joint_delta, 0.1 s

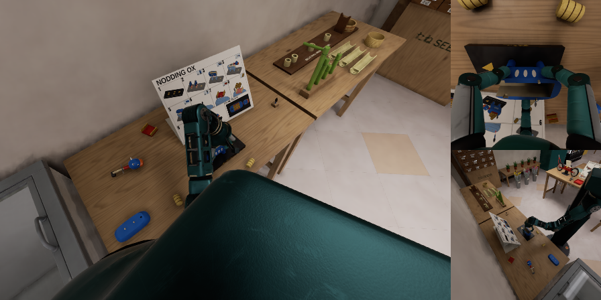R joints 58 28 94 -37 -106 -110, 279 -424 88, 12 -6 -99, 78 62 6, 69, tips 0 -40 152, 34 20 151, -43 25 152. Torso joints 667. Base. Head -64 58. Camera 60 -62 747, 23 -47 -85, -90 -44 0

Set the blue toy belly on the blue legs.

R500500499500500500503t500498500i502501500m498500500 B500500500
